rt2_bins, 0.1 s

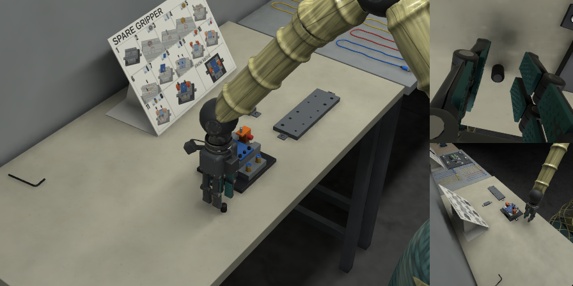R 736 -59 49, 0 0 -100, 19 -98 0, 35. Base. Camera -152 729 1164, 59 -51 -63, -66 -75 0

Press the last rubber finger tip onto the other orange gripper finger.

0 128 128 123 128 128 128 176 128 128 128
